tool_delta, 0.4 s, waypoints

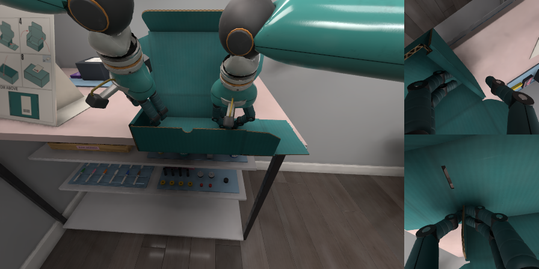R 68 227 343, 4 91 42, -98 -3 17, 0, tips 0 -21 144, 12 -6 141, -12 -5 144. L -139 185 337, -12 86 50, -77 -40 50, 53, tips 0 34 146, 12 -37 147, -12 -34 147. Base. Head 0 38. Camera 1047, 0 62 79, 100 0 0

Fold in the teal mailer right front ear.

R508495515500501500500t500510497i500496500m500497499 L514492514514506438489t500492499i500500500m500507500
